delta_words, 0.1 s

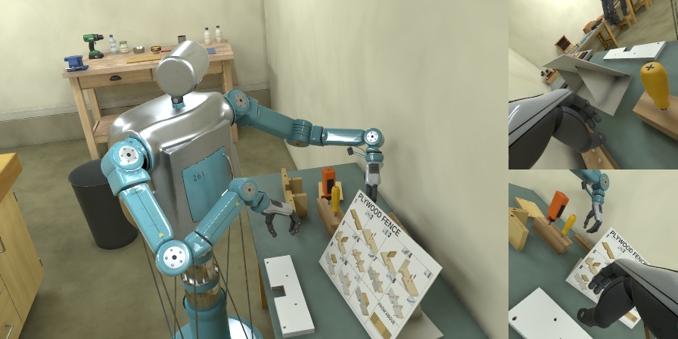R 24 858 1163, 5 100 2, 98 -5 20, 40, tips 15 19 124, 21 74 125, 4 75 126. L 351 902 1384, 0 100 0, 13 0 99, 17, tips 15 -31 124, 24 -64 125, 6 -63 125. Base. Camera 1055, -4 47 88, 100 8 0

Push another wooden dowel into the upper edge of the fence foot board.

R right 0 open 1t500500500i500500500m500500500 L right 6 down 6 near 7 ccw 4 open 1t500500500i500500500m500500500 B500500500
